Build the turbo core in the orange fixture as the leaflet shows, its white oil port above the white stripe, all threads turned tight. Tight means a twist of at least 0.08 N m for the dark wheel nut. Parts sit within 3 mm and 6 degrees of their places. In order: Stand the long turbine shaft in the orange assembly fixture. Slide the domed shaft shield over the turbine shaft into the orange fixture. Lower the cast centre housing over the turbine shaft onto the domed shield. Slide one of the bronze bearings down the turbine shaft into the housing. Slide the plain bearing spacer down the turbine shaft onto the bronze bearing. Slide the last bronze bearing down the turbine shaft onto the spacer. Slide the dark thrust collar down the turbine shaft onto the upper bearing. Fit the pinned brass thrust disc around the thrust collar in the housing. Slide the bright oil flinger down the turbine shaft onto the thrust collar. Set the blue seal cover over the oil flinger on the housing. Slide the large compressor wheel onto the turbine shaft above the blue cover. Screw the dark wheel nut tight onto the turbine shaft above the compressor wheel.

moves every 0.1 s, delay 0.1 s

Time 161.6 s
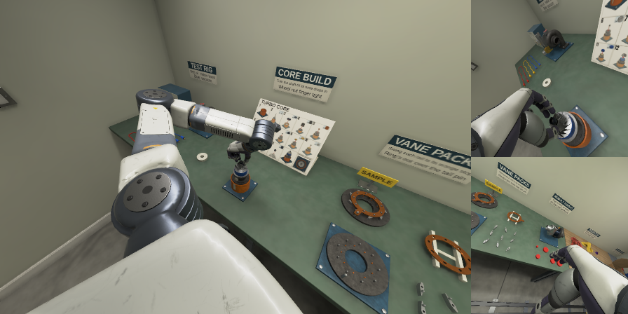C543 R631562160500600500584500554096t515488623i521606624m504606625r487607622l472604602e567570109 L506617370501600500572500431022t515472624i524434625m507434625r490460566l478461559e442554360 E557543

L500501499499477501500
L499500499499490501500
hold
hold
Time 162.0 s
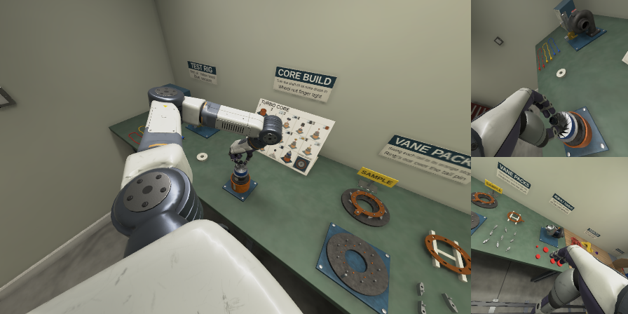C543 R631561160500600500584500554096t515488623i521606624m504606625r487607622l472604602e567570109 L506617370500600500589500454022t515472624i524434625m507434625r490460566l478461559e449553362 E557543

hold
Lt500496500i500505500m500505500
hold
Lt500496500i500505500
Lt500496500i500505500m500505500
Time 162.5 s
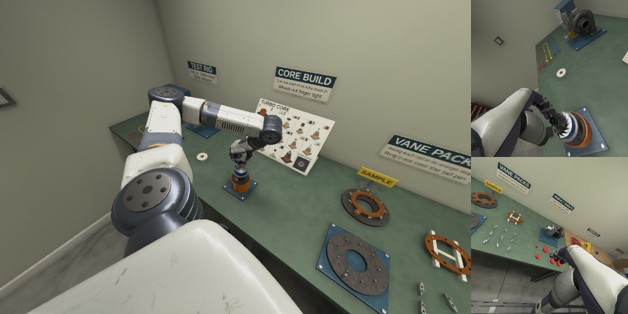C543 R631561160500600500584500554096t515488623i521606624m504606625r487607622l472604602e567570109 L506617370500600499589500454015t515469624i524438625m507438625r490460566l478460559e449553362 E557543

Li500505500m500505500
Lt500496500i500505500
Lt500501500i500501500
Lt500496499i499503499
Lt501492497i499504498m499503498r500500498l501500498
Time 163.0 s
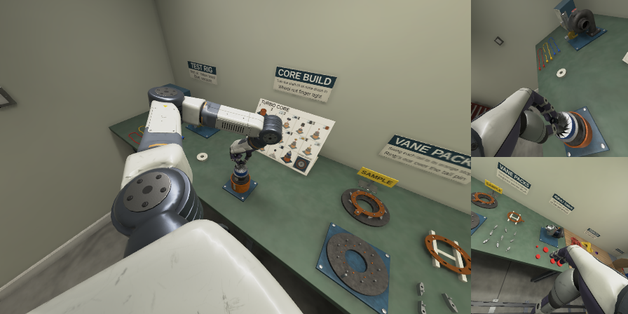C543 R631561160500600500584500554096t515488623i521606624m504606625r487607622l472604602e567570109 L506617370500600499589500454009t515467624i524442626m507443625r490460566l478461559e449553362 E557543

Lt501488496i499506497m499504497r500500497
L500500500500505500500i499506498l501499497
L500500500500516499500i499506498m500504499r500500497
L499500500500529499500r500500497l501500498
L499500500500542499500l500500498
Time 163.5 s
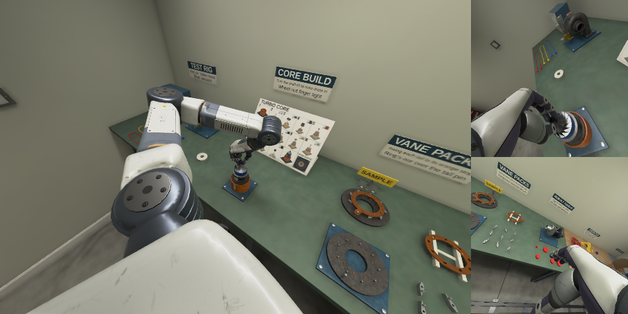C543 R631562160500600500584500554096t515488623i521606624m504606625r487607622l472604602e566570109 L506617370500600499584500445006t515464624i524443625m506444624r490460563l479460556e447553362 E557543

L500500500500552500500r500500497l500500498
L500500500501555500500
L500500500501556499500t500490497r500499497l500499498e445508467
L500500500500556499500
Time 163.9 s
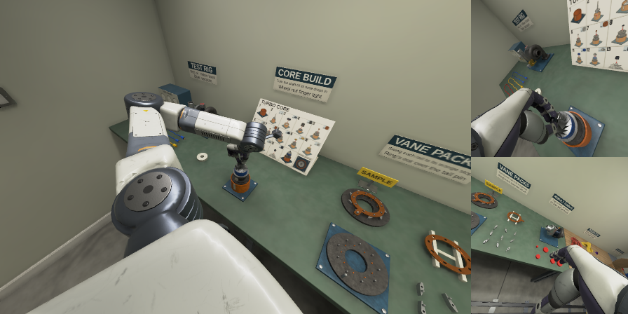C543 R631561160500600500584500554096t515488623i521606624m504606625r487607622l472604602e567570109 L506617370500600499531499405006t516465624i524443625m506444625r490460560l479460554e432555355 E557543

L500500500500555499500e449509458
L500501500500553499500i498506498r500499498l500499498
L500501500500550499500
L500501500499546499500
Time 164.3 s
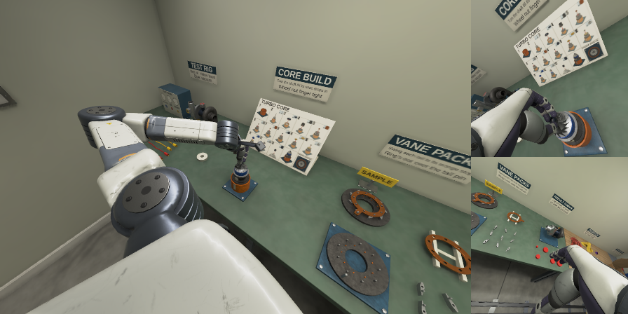C543 R632561160500600500584500554096t515488623i521606624m504606625r487607622l472604602e567570109 L506617370499600499455499411006t516464624i524443625m506444625r490459557l478459552e412557340 E557543

L500500500499542499500t499491497r499499499
L500500500500540499500e496496495
L500501501500539499500
L500500501500539499500
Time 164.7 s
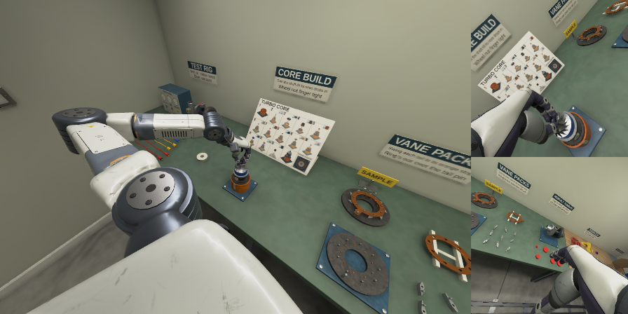C543 R631561160500600500584500554096t515488623i521606624m504606625r487607622l472604602e567570109 L506617370499600499411499454006t516464624i524443625m506444625r490458556l478458551e407555334 E557543

L501500500500540499500e510505511
L501500499500544500500
L501500499500548500500
L500500500500552500500
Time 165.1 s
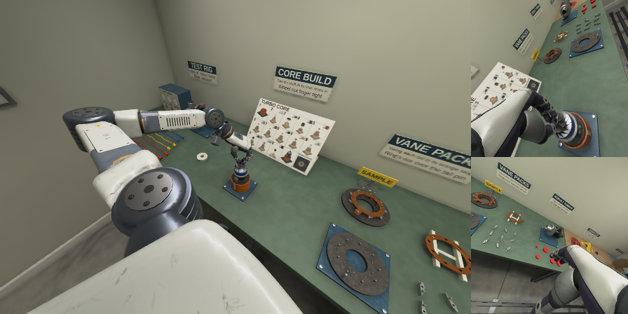C543 R632561160500600500584500554096t515488623i521606624m504606625r487607622l472604602e567570109 L506617370500600500400500509006t516465624i524443625m506444625r490458556l478458551e411556339 E557543

L500500500500555499500
L501500500500556499500
L501500499500556500500
L500500499500556500500
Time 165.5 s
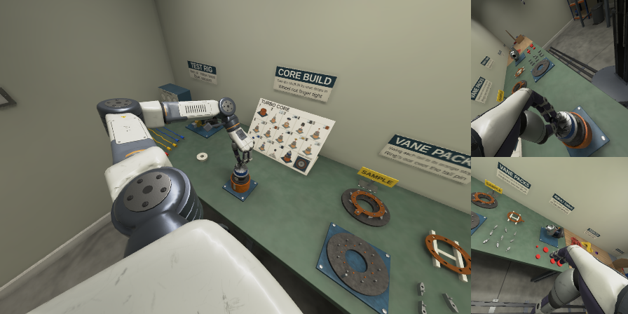C543 R631561160500600500584500554096t515488623i521606624m504606625r487607622l472604602e567570109 L506617370501600500442501582006t516465624i524443625m506444625r490458556l478458551e429555353 E557543

L500500500500556500500
Re500501500 L500500500501556500500e541495519
L500501500501556501500
L500500500501556501500
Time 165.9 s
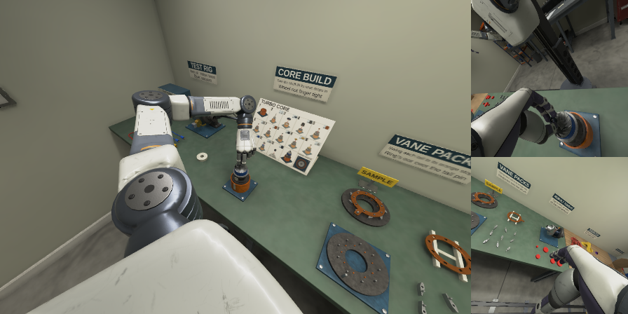C543 R631561160500600500584500554096t515488623i521606624m504606625r487607622l472604602e567570109 L506617370501600499508501600006t515465624i524443625m506444625r490458556l478458551e441554359 E557543

L500500500501554500500t498491497r500499500
L500500500501546500500e518496504
L500500500501535500500
L500500500501520500500
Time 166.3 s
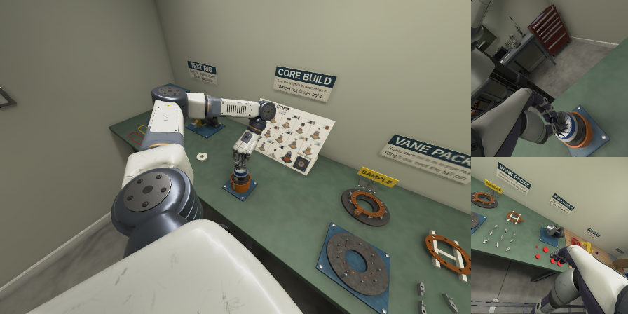C543 R631561160500600500584500554096t515488623i521606624m504606625r487607622l472604602e567570109 L506617370501600499574500568006t515465624i524443625m506444625r490457556l478458551e452552363 E557543

hold
L500500500500501500500
hold
hold
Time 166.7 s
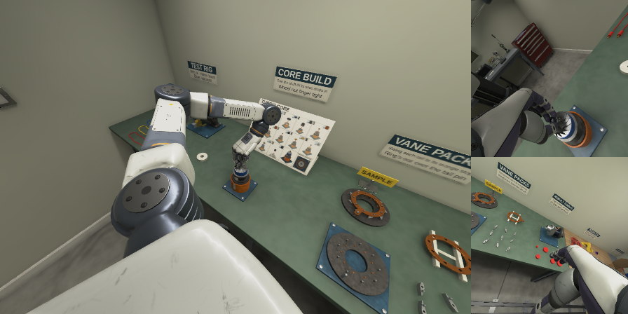C543 R631561160500600500584500554096t515488623i521606624m504606625r487607622l472604602e567570109 L506617370500600499585500553006t515465624i524443625m506444625r490457556l478458551e454552363 E557543

Lt499495499i499503499m500502499
Lt501500500i500501500m500501500
Lt500502500i500498500m500498500
Lt500504500i500496500m500495500
Lt499506500i500492500m500490500r500501502l500501501
Lt500506500i500492500m500490500r500503503l501502505
Lt500503500i500495500m500494500r500502506l500501503
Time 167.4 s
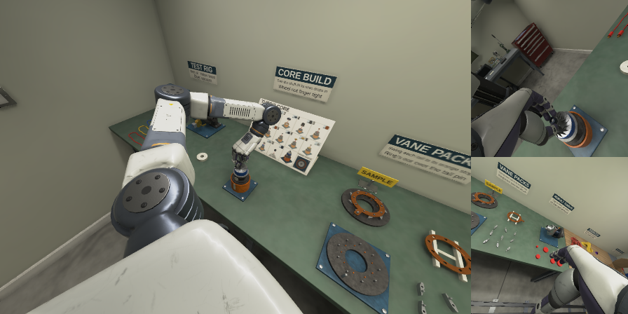C543 R631561160500600500584500554096t515488623i521606624m504606625r487607622l472604602e567570109 L506617370500600499585500553015t515469624i524439625m506439625r490457556l478458551e453552363 E557543

Li500499500m500499500r500501504l501502506
L499500500500493500500
L500500500500482501500r500500502
L500500500500468501500r500500502l500500502
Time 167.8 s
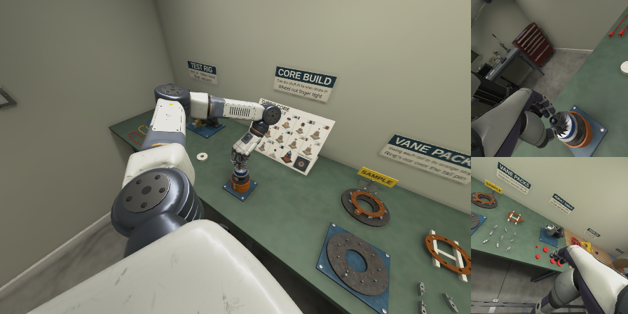C543 R631561160500600500584500554096t515488623i521606624m504606625r487607622l472604602e567570109 L506617370501600499583500556023t515472624i524434625m506434625r490460562l479461557e453552363 E557543

L500500500500455500500r500500502
L499500500500447500500r500500502
L499500500500445500500r500500502
L499500500500444500500r500500502
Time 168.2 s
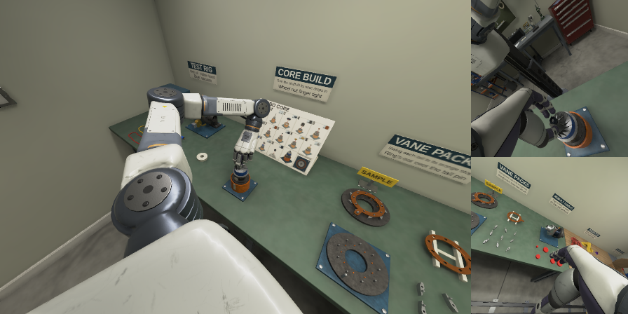C543 R631561160500600500584500554096t515488623i521606624m504606625r487607622l472604602e567570109 L506617370500600500538500593023t515472624i524434625m506434625r490460564l478461559e447553362 E557543

L500500500500444500500
L500500500500444500500
L500500500500444499500
Re500499500 L499500499500445499500e455506470
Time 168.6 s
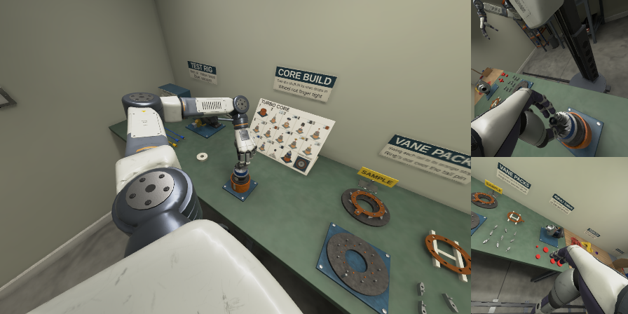C543 R631561160500600500584500554096t515488623i521606624m504606625r487607622l472604602e567570109 L506618370499600499460500591023t515472624i524434625m506434625r490460566l478461559e432555355 E557543

L499500499501445500500
L500500499501446500500
L500500499500448500500
L501499499500452499500
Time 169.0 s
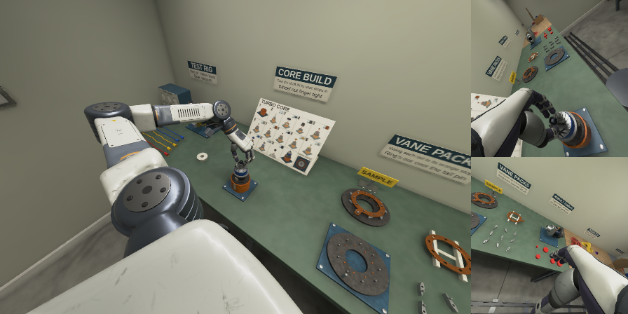C543 R632561160500600500584500554096t515488623i521606624m504606625r487607622l472604602e567570109 L506617370499600499407499536022t515472624i524434625m506434625r490460566l478461559e415556343 E557543

L501499499501457499500
L500500500501461500500e488494488
L500500500500462500500e493500493
Re500501500 L501500500499462500500e497509496
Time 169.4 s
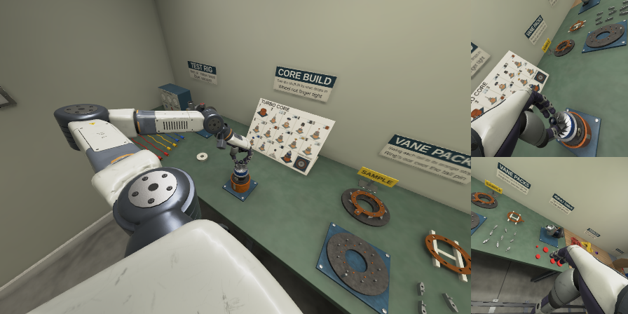C543 R631561160500600500584500554096t515488623i521606624m504606625r487607622l472604602e567570109 L506617370500600500403500474022t515472624i524434625m506434625r490460566l478461559e408553335 E557543

L500500500500461500500
Re500499500 L500500500500457500500e508516508
L501500500500452500500e517516518
L501499501501447500500
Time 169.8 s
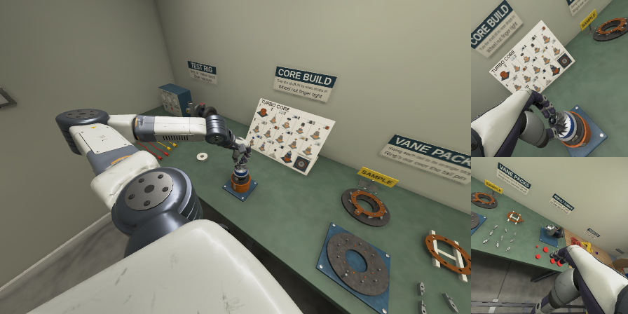C543 R631561160500600500584500554096t515488623i521606624m504606625r487607622l472604602e567570109 L506618370500600499432499426022t515472624i524434625m506434625r490460566l478461559e408557336 E557543

L501500502500445501500
L501501501500445501500
L500501501500444502500
L500500500499444502500
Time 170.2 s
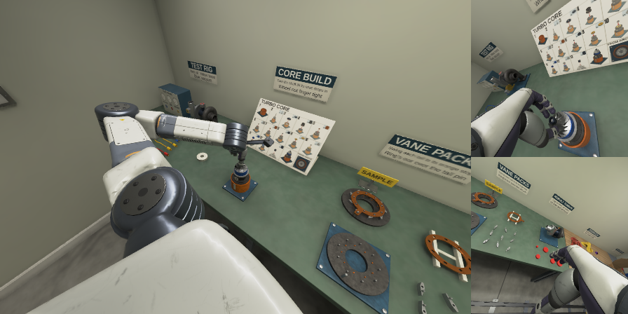C543 R631561160500600500584500554096t515488623i521606624m504606625r487607622l472604602e567569109 L506617370502600499502499400022t515472624i524434625m506434625r490460566l478461559e423557349 E557543

L500500500499444502500e554488526
L500500500499447502500
L500500500500456502500
L500500499499470501500e520495506
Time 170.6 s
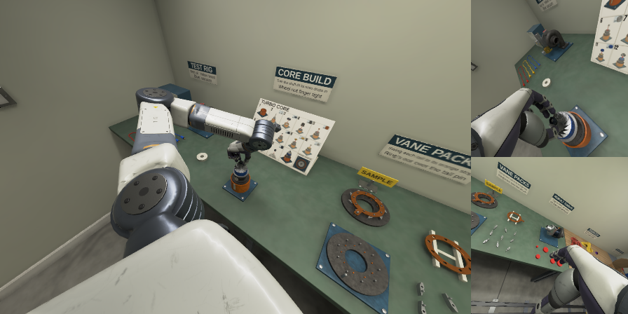C543 R631561160500600500584500554096t515488623i521606624m504606625r487607622l472604602e567570109 L506617370501600500572499431022t515472624i524434625m506434625r490460566l478461559e444552361 E557543

L500500500499484500500
hold
hold
hold
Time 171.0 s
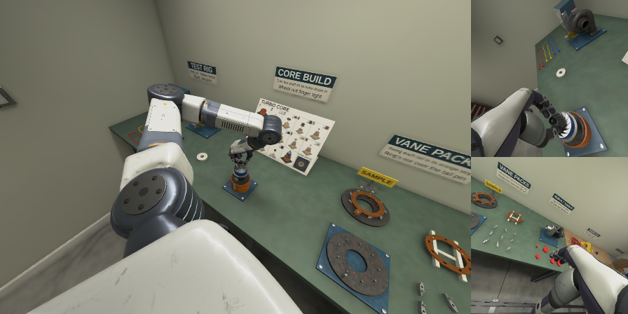C543 R631561160500600500584500554096t515488623i521606624m504606625r487607622l472604602e567570109 L506618370500600500589499454022t515472624i524434625m506434625r490460566l478461559e449551362 E557543

Lt500497500i500504500m500503500
Lt500496500i500505500m500504500
Li500505500m500504500
Lt500497500i500506500m500504500
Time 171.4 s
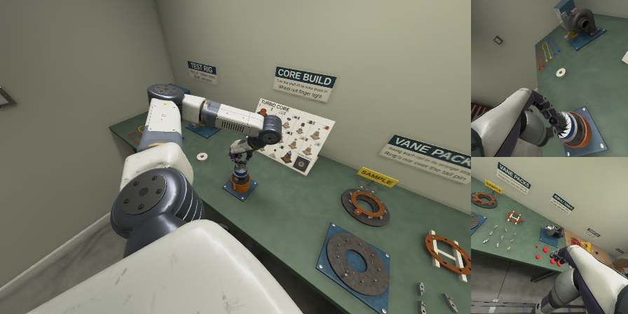C543 R631561160500600500584500554096t515488623i521606624m504606625r487607622l472604602e567570109 L506618370500600499589499454016t515469624i524438626m506437625r490460566l478461559e449551362 E557543

Lt500497500i500506500m500504500
Lt500497500i500506499m500504500
Lt500497500i500501499m500504500
Lt500501500m500505500
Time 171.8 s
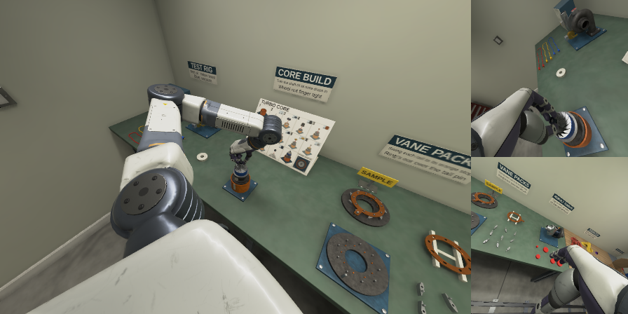C543 R631561160500600500584500554096t515488623i521606624m504606625r487607622l472604602e567570109 L506618370500600499589499454009t515467624i524443626m506442625r490460566l478461559e449551362 E557543

L500500499t500497499i499503499m500501499
Lt501493498i499506499m500502498r500500498l501500498
L500500500500501500500t501492498r500500497
L500500500500510500500l501499497
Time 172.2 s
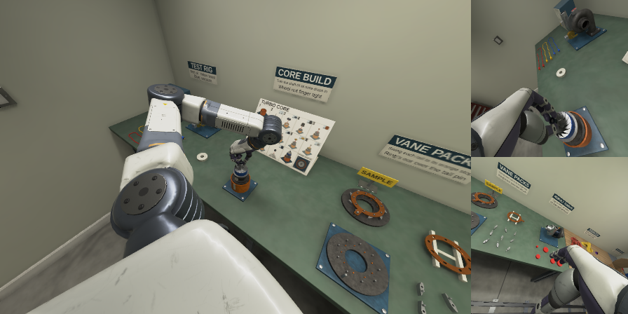C543 R631561160500600500584500554096t515488623i521606624m504606625r487607622l472604602e567570109 L506618370500600499589499454007t515466624i524444625m506443625r490460565l479461558e449551362 E557543

L500500500500522500500t500493498r500500497
L500500500500537500500m500503499r500500497l501500498
L500500500500548499500l500500498
L499500499500554499500r500500497l500500498
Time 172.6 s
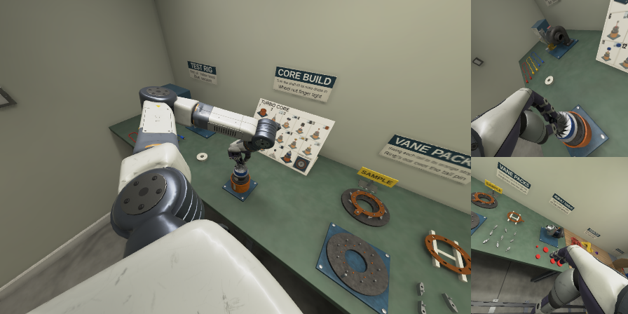C543 R631561160500600500584500554096t515488623i521606624m504606625r487607622l472604602e566570109 L506618370500600499565499424007t515465624i524444626m506443625r490460561l479460555e444552361 E557543

L499500499501556499500t500493498l500500498
L500500499501556500500t500491497i498505498r500499497l500499498e444514464
L500500500500556500500t500490497i498506498m500504498l500499498
L500500500500553499500r500499498l500499498e455514459
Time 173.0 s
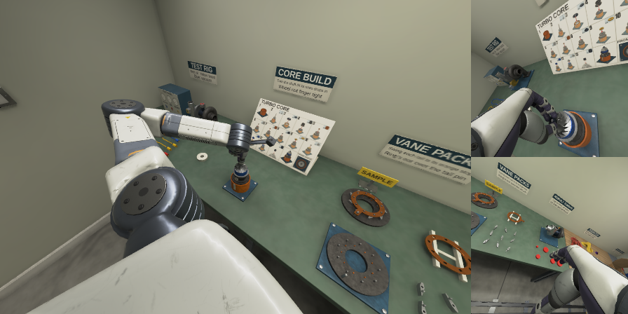C543 R631561160500600500584500554096t515488623i521606624m504606625r487607622l472604602e567570109 L506617370499600499491499400006t515465624i524444626m506443625r490459558l479459553e424556350 E557543

L499500500500550499500r500499498
L500500500500548499500l500499499
L500501500499544499500
L500500500499541499500t500491497r499498499
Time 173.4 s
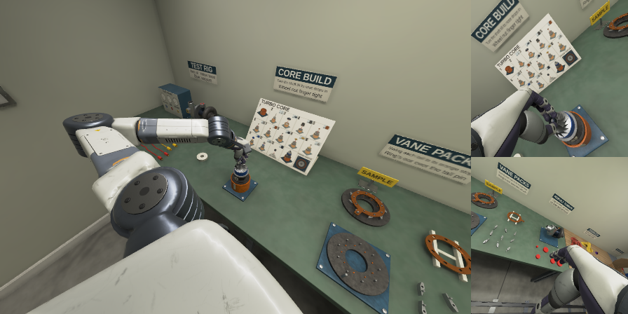C543 R632561160500600500584500554096t515488623i521606624m504606625r487607622l472604602e567570109 L506617370499600500428499431006t515465624i524444626m506443625r490458556l478458551e409559336 E557543

L500500501499539499500e497495498
L500500501500539499500
L501500501500540499500
L500500500500543499500e514505515
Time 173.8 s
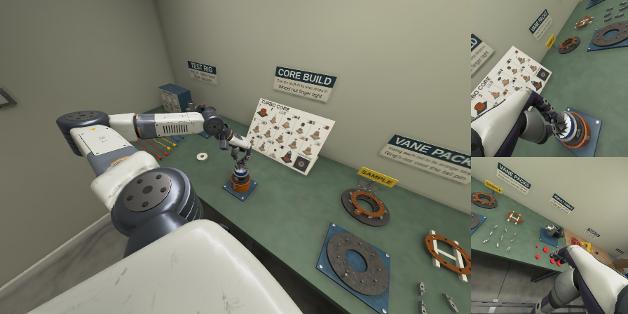C543 R632561160500600500584500554096t515488623i521606624m504606625r487607622l472604602e567570109 L506618370499600499401499487006t515465624i524444626m506443625r490457556l478458551e409557336 E557543

L500500500500547499500
L500500500500551499500
L501500500500553500500t500492498
L501500500500556500500t500493498i499505498m500503499
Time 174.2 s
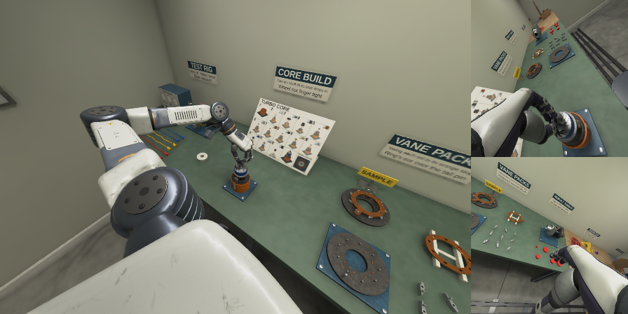C543 R631561160500600500584500554096t515488623i521606624m504606625r487607622l472604602e567569109 L506617370500600499411500546006t515465624i524444626m506443625r490457556l478458551e415558343 E557543

L501500500500557500500t500492498
L500500499500556500500t500490497i499506498m500504499
L500500499500556500500
L500500500500556500500m500504498e543493519
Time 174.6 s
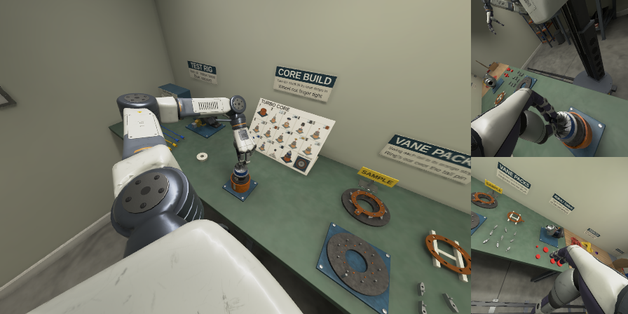C543 R631561160500600500584500554096t515488623i521606624m504606625r487607622l472604602e567569109 L506617370501600499481501598006t515465624i524445626m506443625r489457556l478458551e436554357 E557543

L500500500501556500500
Re500500500 L500500500501557500500e535492513
L500500499501557501500
L500500500501550501500
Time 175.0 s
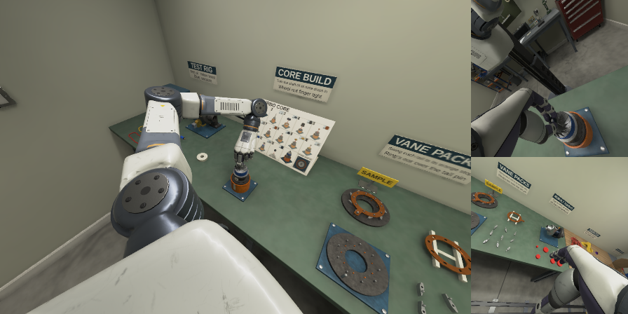C543 R631561160500600500584500554096t515488623i521606624m504606625r487607622l472604602e567570109 L506618370501600499548500588006t515465624i524445626m506443625r489457556l478458551e447552362 E557543

L500500500501540501500
L500500500500526500500
hold
Lt500494498i499504498m500502499
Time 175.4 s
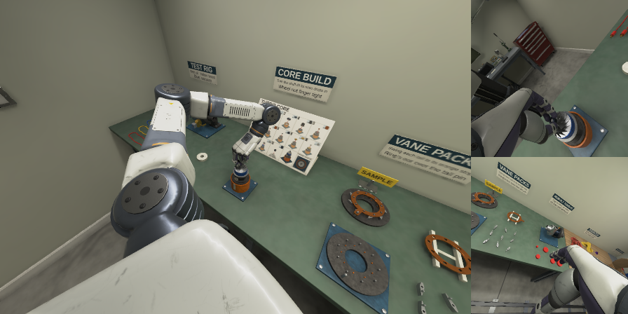C543 R631561160500600500584500554096t515488623i521606624m504606625r487607622l472604602e567570109 L506618370500600499584500554006t515465624i524445626m506443625r489457556l478458551e454551363 E557543

L500500500501500500500
hold
Li499504499
Lt500496499i499503499m500502499
Lt500499500i500501500m500501500
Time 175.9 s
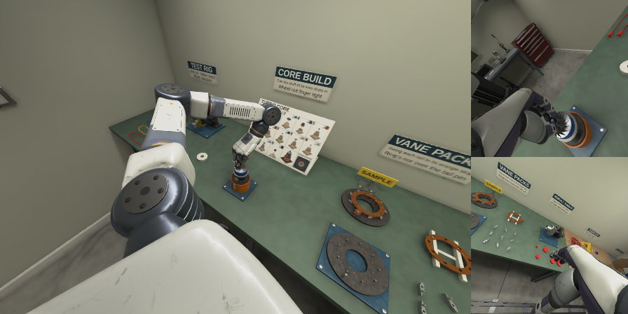C543 R631561160500600500584500554096t515488623i521606624m504606625r487607622l472604602e567570109 L506618370500600500585500553008t515466624i525444626m506442625r489457556l478458551e454551363 E557543

Lt500501500i500499500m500499500
Lt500503500i500497500m500496500
Lt500505500i500493500m500494500
Lt500507500i500490499m500493500r500501502l500500503
Lt500504500r500502506l501502505
Lt500501500i499496500r500502504l501503506
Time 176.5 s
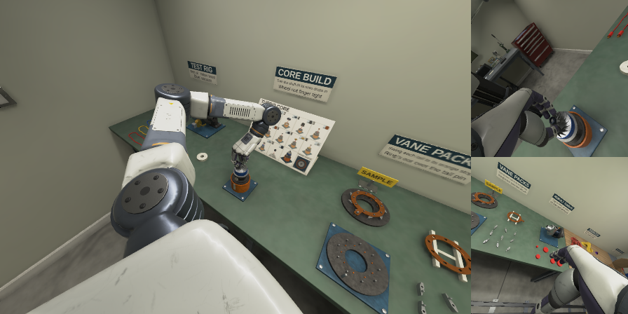C543 R631561160500600500584500554096t515488623i521606624m504606625r487607622l472604602e567570109 L506618370500600500585500553020t515472624i524436625m506436625r490457557l478458552e454551363 E557543

L500500500500497500500r500502506l501501503
L500500500500487500500r500501505l500500502
L500500500500474500500i500501500l500500502e494499498
L499500500500459500500
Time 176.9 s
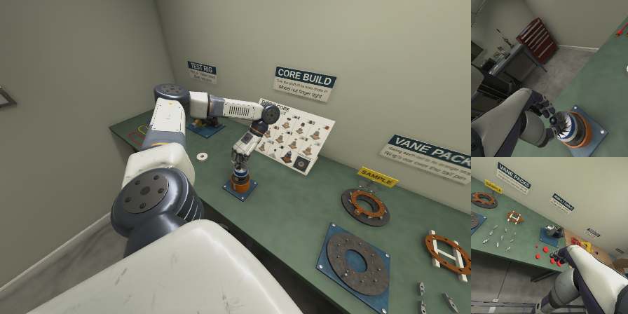C543 R631561160500600500584500554096t515488623i521606624m504606625r487607622l472604602e567570109 L506618370500600500577500563022t515472624i524434625m506434625r490460564l478460557e453551363 E557543

L500500500500449500500r500500501
L499501500499445500500r500500501l501500501
L499500500499444500500
L499500500500444500500
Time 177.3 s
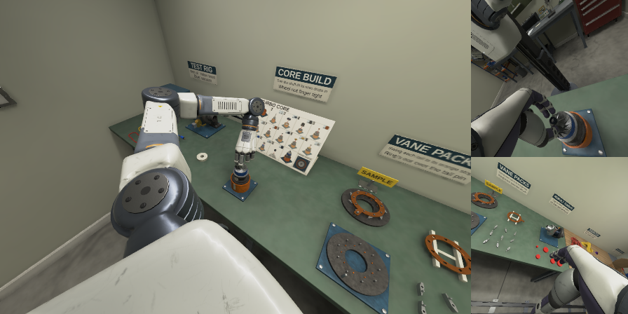C543 R631561160500600500584500554096t515488623i521606624m504606625r487607622l472604602e567570109 L506618370500600500517500599022t515472624i524434625m506434625r490460566l478460559e445553361 E557543

L500499500500444500500l500501501
L500499500500445500500
Re500499500 L499500500500444500500e455510471
L500500499501445499500
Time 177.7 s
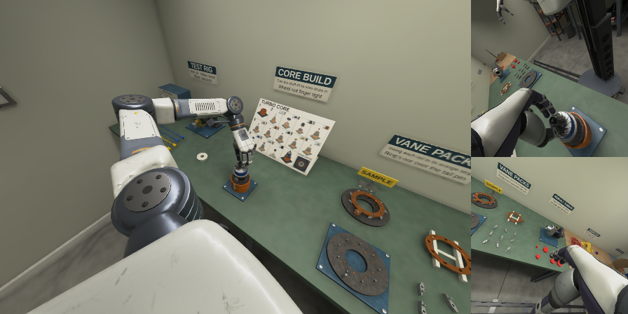C543 R631561160500600500584500554096t515488623i521606624m504606625r487607622l472604602e567570109 L506618370499600499441500580022t515472624i524434625m506434625r490460566l478461560e429555353 E557543

L500500499501445499500
L500500499500446500500
L500500499500449500500
L501500499500455500500
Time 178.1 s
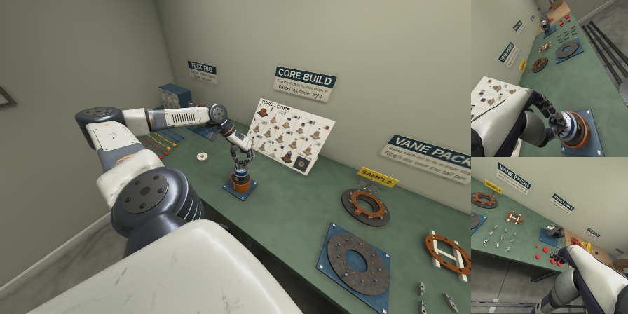C543 R632561160500600500584500554096t515488623i521606624m504606625r487607622l472604602e567569109 L506618370499600499401499516022t515472624i524434625m506434625r490460566l478461560e413558341 E557543

L501500499501460499500
L500500500500462500500
L500500500500462500500
Re500499500 L500500500500462500500e501503501
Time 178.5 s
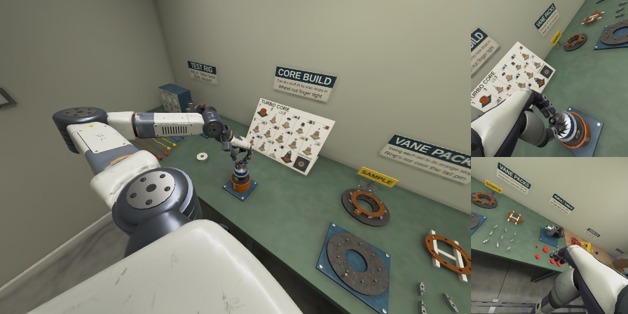C543 R631561160500600500584500554096t515488623i521606624m504606625r487607622l472604602e567569109 L506618370500600499409499459022t515472624i524434625m506434625r490460566l478461560e407555335 E557543

L501500500500461500500e505514505
L501500501500455500500e513520513
L500500501500450500500
L501498501501446501500
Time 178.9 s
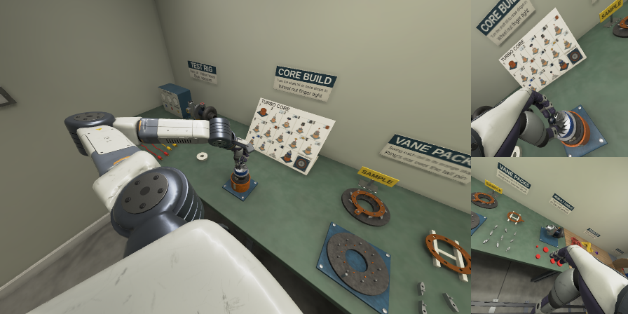C543 R632561160500600500584500554096t515488623i521606624m504606625r487607622l472604602e567569109 L506618370500600499448499415022t515472624i524434625m506434625r490460566l478461560e409559337 E557543

L500500501500444501500
L501500501500444501500
L500501501500444501500
L500501500499443502500
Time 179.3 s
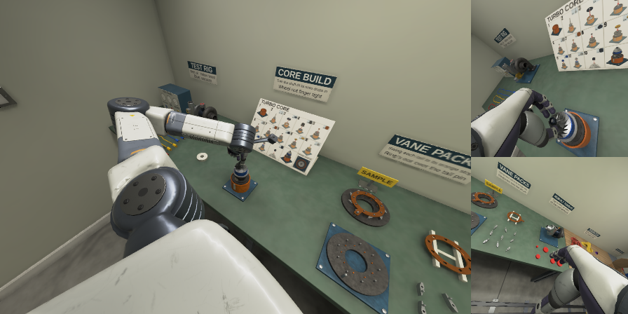C543 R631561160500600500584500554096t515488623i521606624m504606625r487607622l472604602e566569109 L506618370502600500524499403022t515472624i524434625m506434625r490460566l478461560e426556352 E557543

L500501499499445502500e550489522
L500500499499453502500
L500500500499464501500
L500500500499478501500
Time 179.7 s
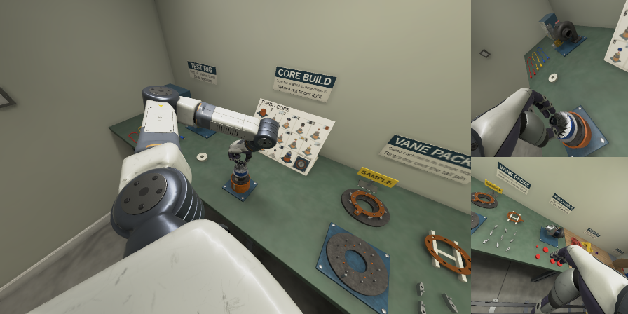C543 R631562160500600500584500554096t515488623i521606624m504606625r487607622l472604602e566569109 L506618370500600500582500442022t515472624i524434625m506434625r490460566l478461560e446552361 E557543

hold
hold
hold
Lt500496500i500504500m500504500
hold
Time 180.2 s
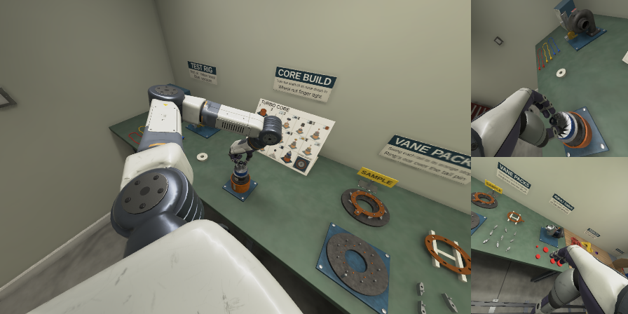C543 R631562160500600500584500554096t515488623i521606624m504606625r487607622l472604602e566569109 L506618370500600500589500453022t515471624i524434625m506434625r490460566l478461560e449552362 E557543

Lt500496500i500505500m500504500
Lt500496500i500505500m500504500
Li500505500m500504500
Lt500496500i500505500m500504500
